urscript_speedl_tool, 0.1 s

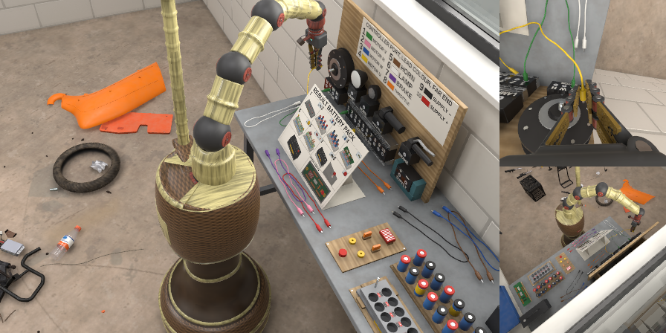R 314 1287 1871, 13 99 7, -55 1 84, 12. Base. Camera 1483, 1 72 69, 100 -1 0

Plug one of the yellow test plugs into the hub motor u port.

speedl(in_tool([0.031, -0.004, 0.218, 0.09, 0.05, 0.36]), a=5)
rq_move(242)
set_base([0.000, 0.000, 0.00])
